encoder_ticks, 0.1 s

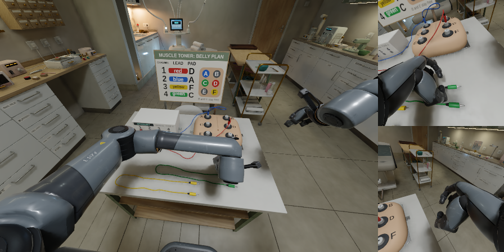R joints 93 107 -92 113 -112 52 -83, 577 -363 258, 38 27 -89, 64 -76 4, 9, tips 17 28 108, 26 64 108, 6 43 75, -13 40 66. L joints 70 22 -75 100 -143 87 -62, 443 -135 52, 0 -30 -95, -93 -34 11, 9, tips 17 -29 108, 26 -64 109, 6 -44 75, -13 -40 67. Torso joints 573. Base. Head 6 42. Camera 134 9 594, 74 8 -67, 10 -99 0
3108,3263,998,3333,772,2643,1099,9,17,28,108,26,64,108,6,43,75,-13,40,66,2840,2299,1191,3191,423,3034,1345,9,17,-29,108,26,-64,109,6,-44,75,-13,-40,67,573,0,0,2048,2116,2526

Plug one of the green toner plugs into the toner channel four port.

3108,3263,998,3333,772,2643,1099,9,17,28,108,26,63,109,6,43,75,-13,40,66,2824,2300,1172,3182,405,3003,1349,9,17,-29,108,25,-65,109,6,-44,75,-13,-40,67,573,0,0,2048,2115,2526
